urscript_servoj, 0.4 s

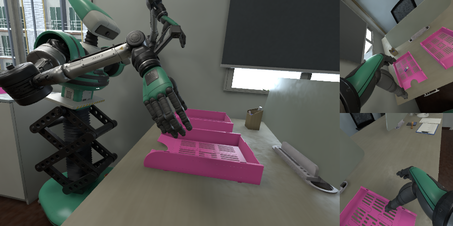R joints 56 60 -24 94 34 -84 110, 646 -464 188, 60 22 -77, 14 -97 -18, 96, tips 15 -12 123, 21 104 125, 3 107 126, -13 107 122, -28 104 102. L joints 131 25 -73 90 82 -103 63, 512 31 428, 0 0 -100, -100 0 0, 96, tips 15 12 123, 21 -106 124, 4 -106 125, -13 -107 122, -28 -104 102. Torso joints 166. Camera 671 -852 287, -15 96 -24, 98 17 7
servoj([0.9820, 1.0399, -0.4184, 1.6399, 0.5997, -1.4726, 1.9140]) # right
rq_move(0) # right
set_thumb([0.015, -0.012, 0.123]) # right
set_index([0.021, 0.104, 0.125]) # right
set_middle([0.003, 0.107, 0.126]) # right
set_ring([-0.013, 0.107, 0.122]) # right
set_little([-0.028, 0.104, 0.102]) # right
servoj([2.2947, 0.4387, -1.2771, 1.5793, 1.4341, -1.8003, 1.1053]) # left
rq_move(0) # left
set_thumb([0.015, 0.012, 0.123]) # left
set_index([0.021, -0.106, 0.124]) # left
set_middle([0.004, -0.106, 0.125]) # left
set_ring([-0.013, -0.107, 0.122]) # left
set_little([-0.028, -0.104, 0.102]) # left
set_torso([0.166])

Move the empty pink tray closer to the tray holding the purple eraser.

halt
